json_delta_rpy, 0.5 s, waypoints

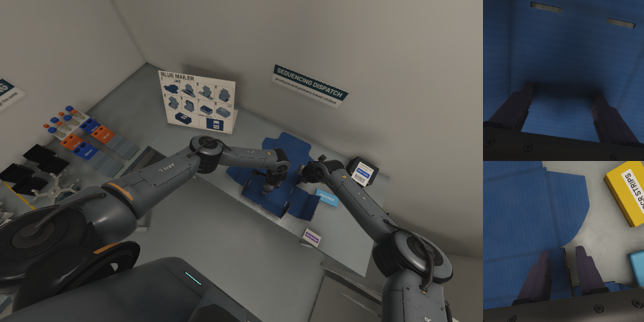R 607 -107 863, 35 1 -94, 1 -100 0, 34. L 468 17 815, 0 0 -100, 100 0 0, 79. Base. Camera 210 31 1667, 33 20 -92, 53 -85 0

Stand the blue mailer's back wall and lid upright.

{"right": {"position": {"x": 3.7, "y": -0.4, "z": -1.9}, "rotation": {"roll": 0.1, "pitch": -0.4, "yaw": 0.0}, "grip": 0.00}, "left": {"position": {"x": -4.0, "y": 1.1, "z": -11.9}, "rotation": {"roll": 0.0, "pitch": -0.1, "yaw": -0.4}, "grip": 0.85}, "base": {"forward": -0.1, "left": 0.2, "turn_left": 0.0}}
